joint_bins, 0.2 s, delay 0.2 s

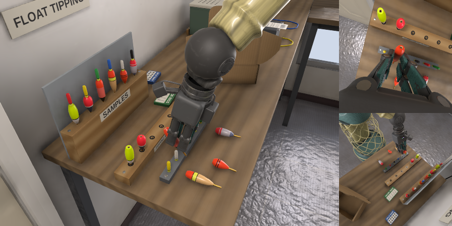R joints 142 17 30 109 -60 -43 64, 753 -108 901, 26 -4 -97, -10 -99 1, 18. Torso joints 488. Camera 603 321 1333, 29 -73 -62, -94 -35 -3

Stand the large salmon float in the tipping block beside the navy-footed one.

136 110 107 135 92 160 171 28 128
